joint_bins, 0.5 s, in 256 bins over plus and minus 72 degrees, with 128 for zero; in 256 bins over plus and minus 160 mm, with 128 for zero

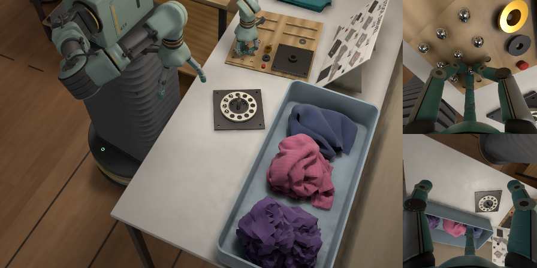R joints 116 38 -86 102 -114 132 110, 443 -182 1117, 0 0 -100, 0 100 0, 142, tips 0 -82 147, 71 41 147, -71 41 147. L joints 79 59 -94 115 -130 97 41, 427 299 807, 0 0 -100, 98 22 0, 13, tips 0 15 146, 13 -8 146, -11 -7 146. Torso joints 312. Base. Camera 1000 -848 2110, -32 45 -83, 83 55 -2

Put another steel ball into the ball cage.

128 128 128 128 128 128 128 255 128 128 128 128 128 128 128 128 128 145 123 132 130 136 146 124 0 128 128 128 128 128 128 128 128 128 128 128 128 128
